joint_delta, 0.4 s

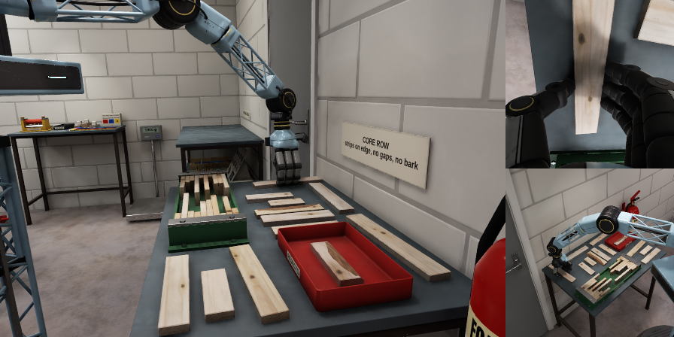R joints -50 79 -1 53 -5 50 113, 637 638 27, 5 -9 -99, 50 -86 10, 40, tips 0 -34 176, 30 30 179, 0 30 179, -30 30 178. Torso joints 709. Camera 855 -524 336, -27 94 -22, 96 27 -3

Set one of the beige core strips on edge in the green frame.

R523487523527512472475485t500507498i500496498m500497499r500498499
